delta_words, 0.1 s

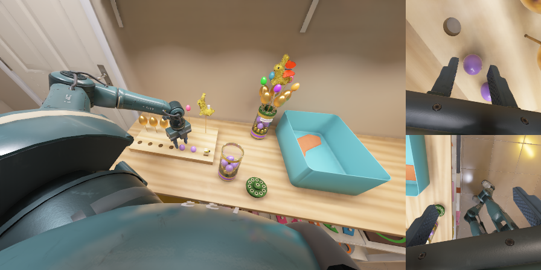R 530 120 -5, 0 100 -1, 15 -1 -99, 110. L -113 534 456, -1 100 0, 79 0 61, 43. Base. Head 37 46. Camera 604, 0 72 70, 100 0 0

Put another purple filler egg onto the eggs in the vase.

R right 0 L down 20 B500500500
